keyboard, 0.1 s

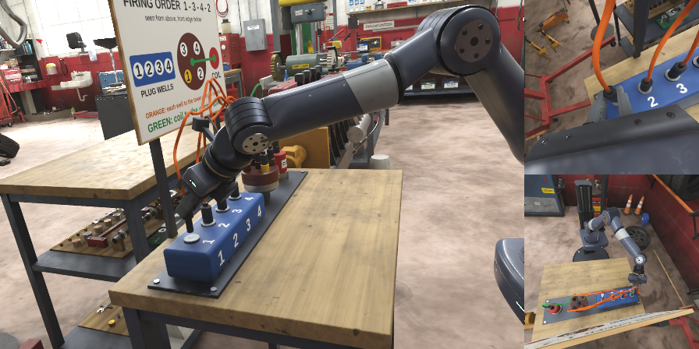R -168 277 673, -61 70 36, 51 0 86, 20. Camera 1221, -3 32 95, 99 10 0

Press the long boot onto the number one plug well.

> x20
